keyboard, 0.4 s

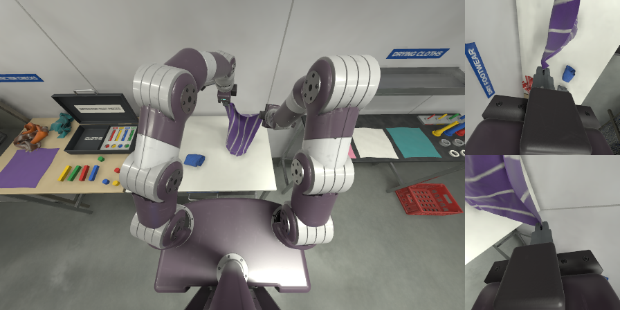R 155 550 543, -6 64 77, 14 -75 64, 2. L -30 489 555, 0 95 32, -8 32 -94, 2. Base. Head 0 60. Camera 1763, 0 87 50, 100 0 0

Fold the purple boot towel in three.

R> d12 r22 w12 k11 q1 l3 x2 L> d1 f2 w7 q2 l1
